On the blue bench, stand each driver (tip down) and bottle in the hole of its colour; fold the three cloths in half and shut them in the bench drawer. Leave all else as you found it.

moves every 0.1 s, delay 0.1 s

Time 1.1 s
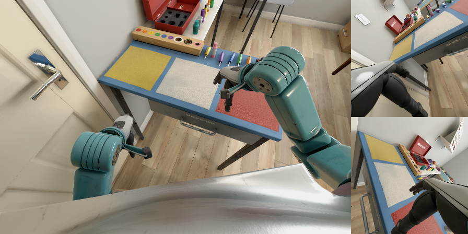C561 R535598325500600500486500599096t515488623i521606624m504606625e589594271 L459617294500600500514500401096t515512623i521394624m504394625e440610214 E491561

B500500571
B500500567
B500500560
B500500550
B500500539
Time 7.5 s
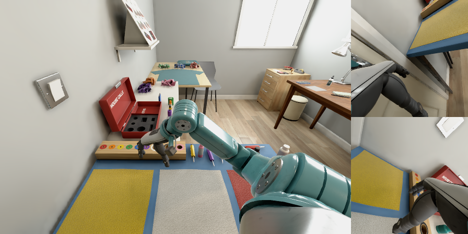C532 R478599339500600500409500542089t515495625i521599626m504601625e556595324 L430628245500600500576500435096t515512623i521394624m504394625e463621172 E450532

R516485530500488500500m500495500
R512489522500492500500t500498498i500501499m500496500
R506494511501496500500t500502500i500498500
R502498504t500510501i500493501m500495500
Rt500499500i500501500m500499500
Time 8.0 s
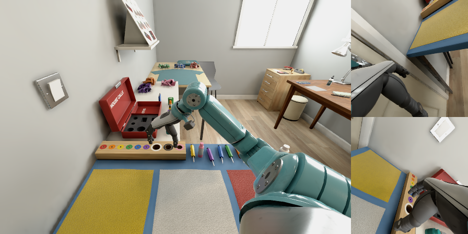C532 R484593351500600500404500527078t515501625i521593626m504595625e562588327 L430628245500600500576500435096t515512623i521394624m504394625e463621172 E450532

R500501500t500497499i500502499
hold
R505500500t500499500i500501500m500499500
R512500502500499500500m500499500
R523500504t500503500i500498500
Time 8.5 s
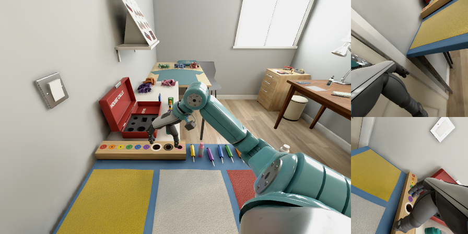C532 R487593351500600500404500527079t515500625i521594626m504593625e564588326 L430628245500600500576500435096t515512623i521394624m504394625e463621172 E450532

R534500505499498500500t500507500i500494500m500498500e517505486
R540499506500498499500t500503500i500497500m500497500e517507484
R542499506500498499500t500503500i500498500m500497500e519504484
R542499507500498499500t500508500i500495500m500495500e521500485
R542499507t499500500i500501500m500499500e524496485
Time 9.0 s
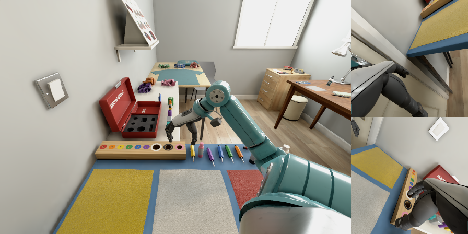C532 R504593354500600500403499524070t515505625i521590626m504590625e571590320 L430628245500600500576500435096t515512623i521394624m504394625e463621172 E450532

R541499507499498499500t500506500i500496500m500497500e523494485
R541499506500498499500t500498500i500499500e523492485
R541499506500498499500i500501500m500499500e524490485
R541500507500498499500t500503500i500499500m500498500e522489486
R537499507500498500500t500501500m500498500e517490489
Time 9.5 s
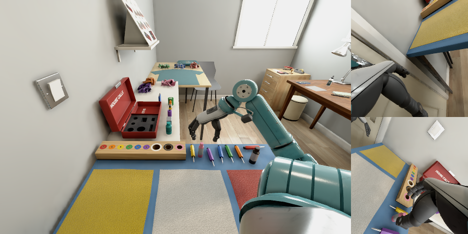C532 R526592357500600500402500520064t515508625i521588626m504587625e583588311 L430628245500600500576500435096t515512623i521394624m504394625e463621172 E450532

R529499505t500502500i500498500e514491491
R518500503499499499500t500510499i500494499m500495499e510492494
Rt500500499i500500499m500499500e505494498
R501500500t500498500i500499500
R500500500i500502500
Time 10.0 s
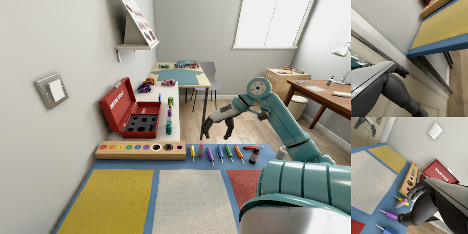C532 R537592359500600500402500518055t515514624i521584625m504583625e589584307 L430628246500600500576500435096t515512623i521394624m504394625e463621172 E450532

Rt500497500
R502500500t500499500i500499500m500499500
R508500499
R517501499t500502500i500498500m500498500e507498492
R528501498t500505500i500497500m500499500e515493485
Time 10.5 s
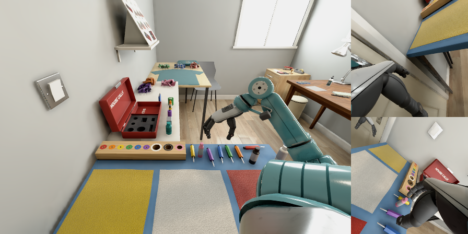C532 R541592359500600500402500519058t515510624i521583625m504583625e591583305 L430628245500600500576500435096t515512623i521394624m504394625e463621172 E450532

R536501497t500502500m500498500e516492482
R540501497t500503500i500498500e516490481
R541502497500500500500t500507500i500495500m500497500e517487480
R541501497t500501500i500499500m500499500e517483482
R541501498t500505500i500496500m500497500e513486485
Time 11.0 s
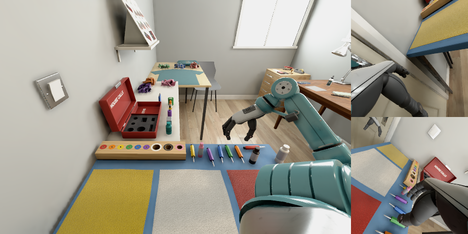C532 R561593357500600500402500519048t515516624i521578625m504580625e599577295 L430628245500600500576500435096t515512623i521394624m504394625e463621172 E450532

R540501498t500499500i500499500e508491489
R539501498t500503500i500498500m500499500
R532501498t500507499i500495500m500498500
R523501498t500501500i500499500m500499500
R512501499t500498500i500501500m500498500
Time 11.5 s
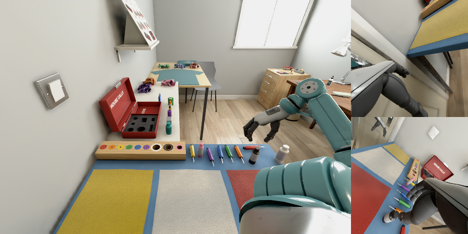C532 R579594356500600500402500519040t515521624i521574625m504578625e602575292 L430628246500600500576500435096t515512623i521394624m504394625e463621172 E450532

R504500500m500499500
hold
hold
hold
R500509500
R501519500i500499500
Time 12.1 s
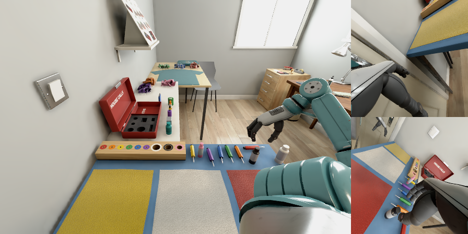C532 R580594356500600500402500519045t515517624i521577625m504577625e602575292 L430628246500600500576500435096t515512623i521394624m504394625e463621172 E450532

R501527500
R501529499t500501500i500501500
R500529500i500499500m500499500
R500526500
R500520500i500499500
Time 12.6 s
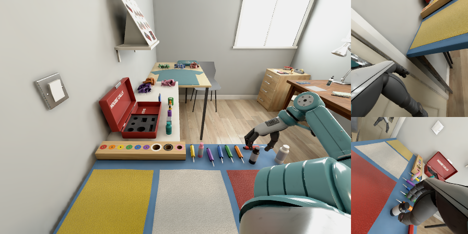C532 R580608356500600500402500519044t515518624i521576625m504576625e600580288 L430628246500600500576500435096t515512623i521394624m504394625e463621172 E450532

R500513500
R500507500
hold
hold
hold
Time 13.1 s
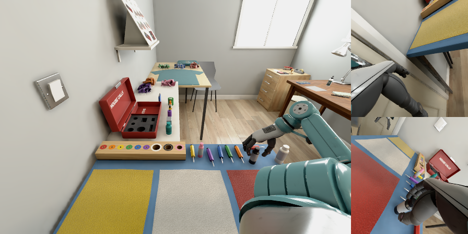C532 R580613356500600500402500519043t515518624i521575625m504576625e600582287 L430628246500600500576500435096t515512623i521394624m504394625e463621172 E450532

Rt500505500i500496500m500495500
hold
Rt500505500i500496500m500495500
Rt500504500i500496500m500495500
Rt500504500i500496500m500495500
Rt500504500i500496500m500495500
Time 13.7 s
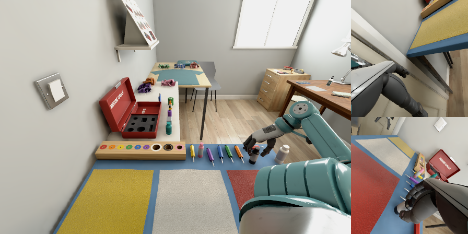C532 R580613356500600500402500519029t515524624i521569625m504568625e600582287 L430628246500600500576500435096t515512623i521394624m504394625e463621172 E450532

Rt500504500i500496500m500495500
Rt500504500i500496500m500495500
Rt500502500i500496500m500499500
Rt500499500i500496500
Rt500502499i500499500m500498499
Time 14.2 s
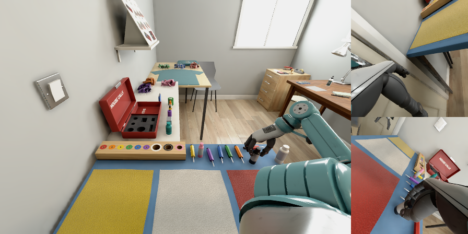C532 R580613356500600500402500519023t515527625i521565625m504564626e600582287 L430628246500600500576500435096t515512623i521394624m504394625e463621172 E450532

Rt500509498i500497499m500496499
Rt501515496i500494498m500495498
Rt501515496i500493497m500495498
Ri500492498m500494498
hold
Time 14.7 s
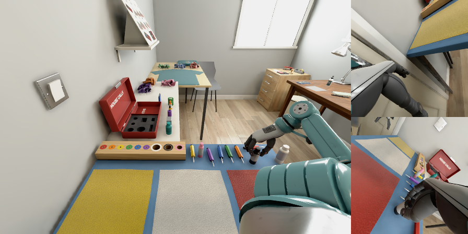C532 R580613356500600500402500519020t516529624i521564625m504564625e600582287 L430628246500600500576500435096t515512623i521394624m504394625e463621172 E450532

Ri499492498
hold
Rt500510498i499494498
R500499500m500495498
R500494500
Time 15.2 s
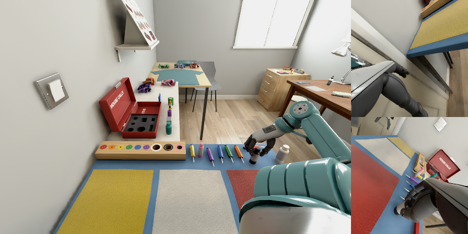C532 R580613356500600500402500519020t516528624i521563625m504563626e600582287 L430628246500600500576500435096t515512623i521394624m504394625e463621172 E450532

R500487500t500511497
R500479500
R498474500
R491475500
R482479499
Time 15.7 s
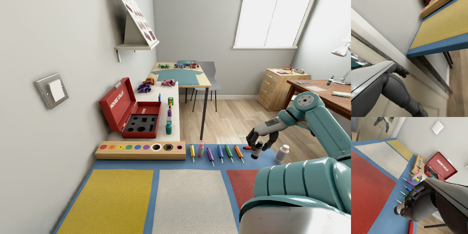C532 R579602356500600500402500519020t516528624i521563625m504563625e601579289 L430628246500600500576500435096t515512623i521394624m504394625e463621172 E450532

R470486499e501496504
R459491499
R451495498t500512497
R448496498t500514497i500493498m501494498
R447497498t501515496i500492498
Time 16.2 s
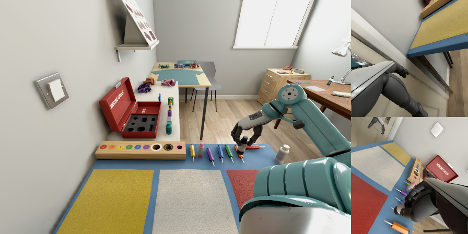C532 R560598355501600500402501519020t515528624i521563625m504563625e600578292 L430628245500600500576500435096t515512623i521394624m504394625e463621172 E450532

R447496499t501516495i499491497
R447496499i499491497
R448496499m500493497
R449497501
R450498504
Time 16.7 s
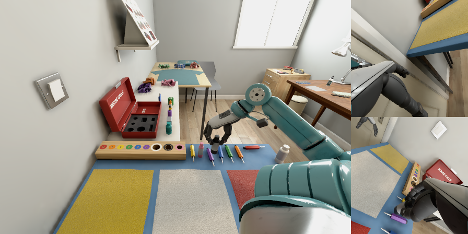C532 R533596354501600499402501519019t516529624i521563625m504564626e597576301 L430628246500600500576500435096t515512623i521394624m504394625e463621172 E450532

R452500509e490478531
R454500513
R455501516
R456501518501500501500
R456501519
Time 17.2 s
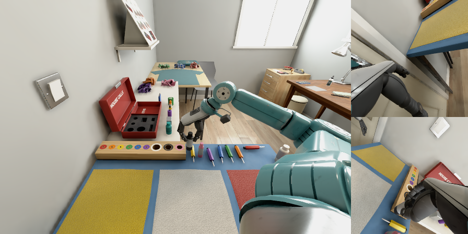C532 R508596360501600499402501518019t516529624i521563625m504563625e591564318 L430628245500600500576500435096t515512623i521394624m504394625e463621172 E450532

R458501518
R463503516
R470506513
R482507509
R493507505
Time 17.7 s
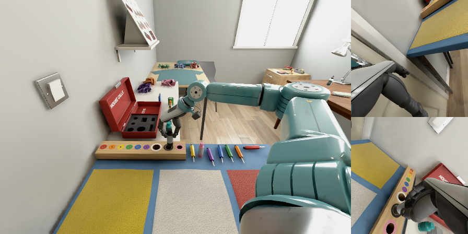C532 R489598368501600499402501518019t516529624i521563625m504563625e578544333 L430628245500600500576500435096t515512623i521394624m504394625e463621172 E450532

R499505502t500513497i500493498m501494498
Rt499510497i500494498m501495498
hold
hold
R500502501t500511497
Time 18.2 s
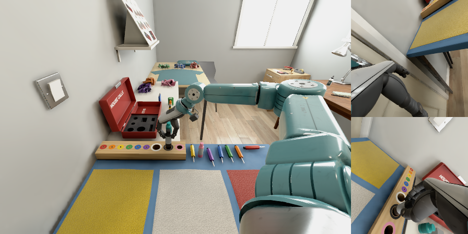C532 R488599368500600500402500518020t515528624i521563625m504564625e576542334 L430628245500600500576500435096t515512623i521394624m504394625e463621172 E450532

R499504501
R499506501
R500506501
hold
hold
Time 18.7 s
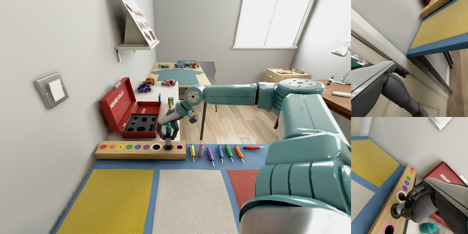C532 R488602369500600500402500519020t515528624i521563625m504564625e575542335 L430628245500600500576500435096t515512623i521394624m504394625e463621172 E450532

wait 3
Rt501511497
hold
hold
R500501500
R500502499
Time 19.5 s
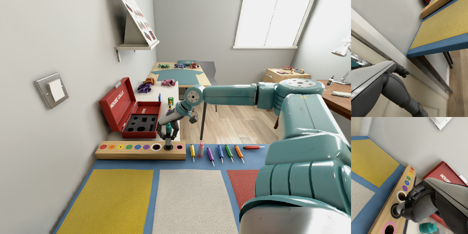C532 R488602369500600500402500518020t515528624i521563625m504564625e575542335 L430628245500600500576500435096t515512623i521394624m504394625e463621172 E450532

R500503499
R500503500
R500504500
R500504500
R500505500
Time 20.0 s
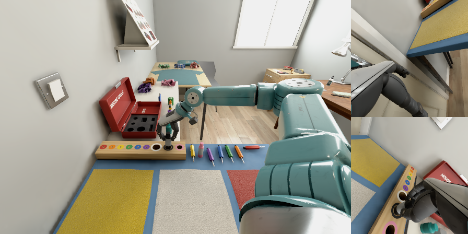C532 R488603369500600500402500519020t515528624i521563625m504564625e575542335 L430628245500600500576500435096t515512623i521394624m504394625e463621172 E450532

R500506500
R501507500
R501507500
R500507500
R499507500
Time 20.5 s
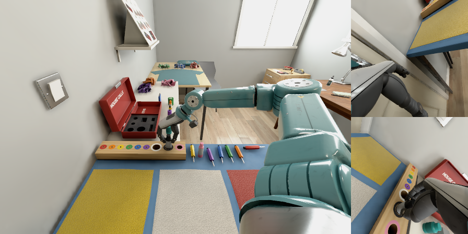C532 R488606369500600500402500518020t515528624i521563625m504564625e574542335 L430628245500600500576500435096t515512623i521394624m504394625e463621172 E450532

hold
R500501500
Rt502511497
hold
hold
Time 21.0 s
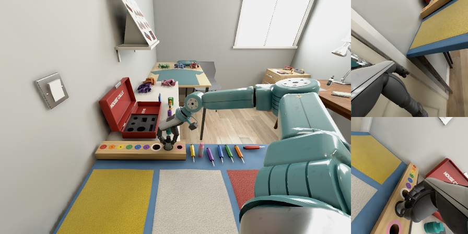C532 R488608369500600500402500518020t516528624i521563625m504563625e574542335 L430628245500600500576500435096t515512623i521394624m504394625e463621172 E450532

R500502500
R500504500
hold
hold
Rt500511497i499494498
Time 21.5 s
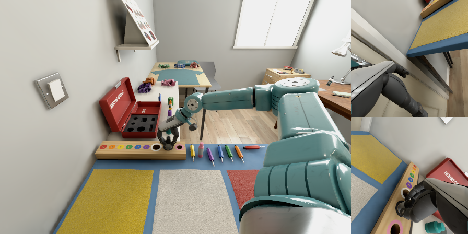C532 R488609369500600500402500518020t517528624i521563625m504563625e574542335 L430628245500600500576500435096t515512623i521394624m504394625e463621172 E450532

hold
hold
R500502500
R500503500
R500503500t499511498
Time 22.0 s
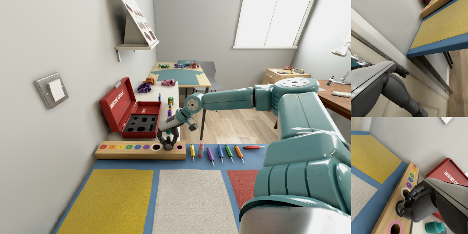C532 R488610369500600500402500519020t517528624i521563625m504563625e574542335 L430628245500600500576500435096t515512623i521394624m504394625e463621172 E450532

hold
hold
hold
R500502500
R500503500
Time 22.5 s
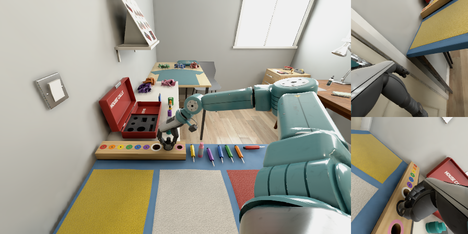C532 R488610369500600500402500519020t516528625i521563625m504563625e573542335 L430628245500600500576500435096t515512623i521394624m504394625e463621172 E450532

hold
R500501500
hold
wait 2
R500502500
R500504500
